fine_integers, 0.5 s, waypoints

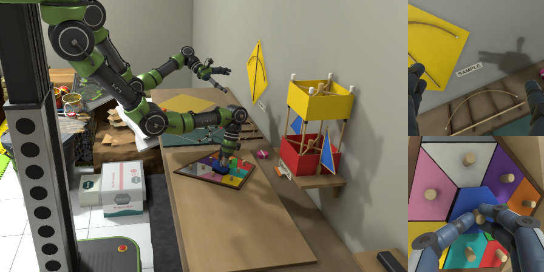R 605 -47 66, -9 40 -91, 20 90 38, 2, tips 0 -10 144, 12 11 146, -12 9 146. L 708 376 283, 92 -17 -35, -30 -88 -36, 126, tips 0 75 145, 12 -74 147, -12 -74 147. Base. Camera 264 -1363 866, 17 88 -45, 98 -18 3
60467,-4686,6613,-2713,-29372,-6047,231,0,-956,14443,1152,1118,14577,-1152,851,14627,70772,37596,28315,-23799,7029,-17215,12610,0,7518,14543,1152,-7408,14653,-1152,-7408,14653,0,0,0

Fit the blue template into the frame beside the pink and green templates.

60423,-4714,6161,-3117,-29735,-5964,0,0,-275,14142,1152,461,14312,-1152,399,14400,70794,37624,28307,-23794,7035,-17209,12610,0,7520,14542,1151,-7410,14652,-1151,-7410,14652,-20,-10,-1
